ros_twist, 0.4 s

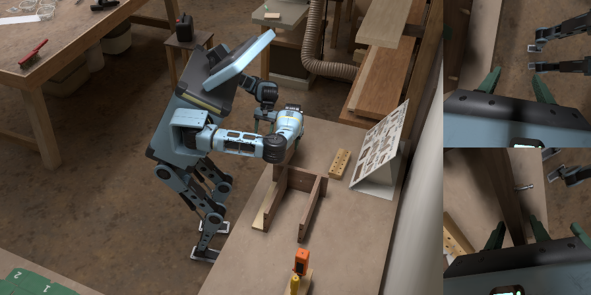R 448 23 871, 0 0 -100, -96 28 0, 52. L 308 110 858, -8 -36 -93, -97 24 -1, 66. Base. Camera 499 -1557 2312, -18 71 -68, 98 19 -5

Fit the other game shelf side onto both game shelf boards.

right_twist: {linear: {x: 0.000, y: 0.001, z: -0.001}, angular: {x: 0.00, y: 0.00, z: 0.00}}
right_gripper: {position: 0.003}
left_twist: {linear: {x: 0.000, y: 0.000, z: 0.000}, angular: {x: 0.00, y: 0.00, z: 0.00}}
left_gripper: {position: 0.066}
cmd_vel: {linear: {x: 0.000, y: 0.000}, angular: {z: 0.000}}
